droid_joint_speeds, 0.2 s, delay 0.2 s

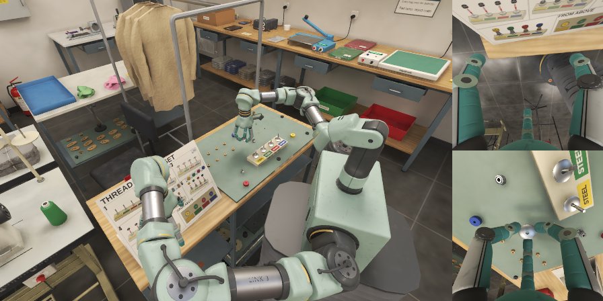R joints 107 67 -101 100 -121 114 79, 463 -416 901, 1 0 -100, -10 100 0, 26, tips 0 -22 146, 18 11 146, -17 10 146. L joints 114 37 -96 90 -113 122 -79, 516 213 1006, 0 0 -100, 0 -100 0, 142, tips 0 82 147, 71 -41 147, -71 -41 147. Torso joints 249. Base. Camera 181 517 1664, 29 -70 -66, -93 -36 -3

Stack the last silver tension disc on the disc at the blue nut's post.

[0.30, 0.59, -0.03, 0.26, -0.36, 0.52, -0.56, 0.92, 0.000, 0.000, 0.000, 0.000, 0.000, 0.000, 0.000, 0.000, 0.000, 0.00, 0.00, 0.00, -0.01, 0.00, 0.00, 0.00, 0.00, 0.000, 0.000, 0.000, 0.000, 0.000, 0.000, 0.000, 0.000, 0.000, 0.000, 0.000, 0.000, 0.00]
